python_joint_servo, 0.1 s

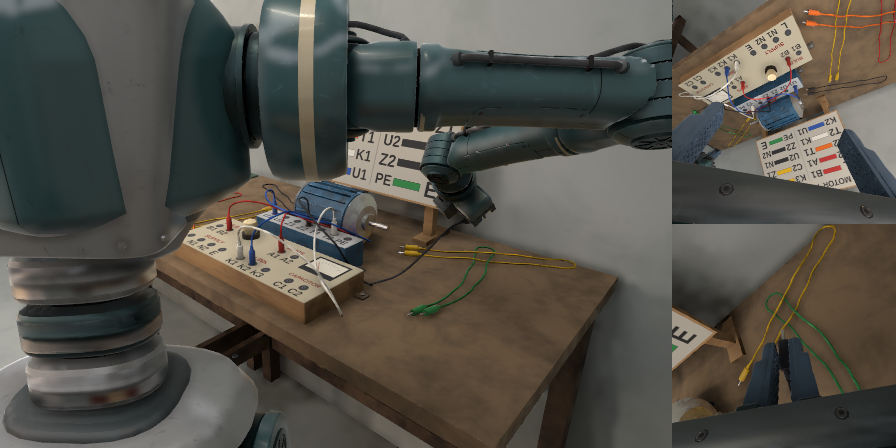R joints 82 95 -110 129 19 -61 -55, 401 -473 147, 63 -41 -67, -75 -54 -38, 11. L joints 122 64 -93 117 112 -74 -26, 420 182 401, 32 -42 -85, 95 19 26, 110. Torso joints 453. Base. Camera -429 -255 456, 93 4 -37, 4 -100 0
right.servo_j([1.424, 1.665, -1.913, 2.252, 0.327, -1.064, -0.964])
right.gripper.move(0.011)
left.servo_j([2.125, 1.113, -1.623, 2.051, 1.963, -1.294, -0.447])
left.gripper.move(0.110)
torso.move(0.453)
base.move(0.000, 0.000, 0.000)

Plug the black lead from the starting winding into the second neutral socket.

right.servo_j([1.462, 1.582, -1.860, 2.343, 0.418, -1.259, -0.692])
right.gripper.move(0.000)
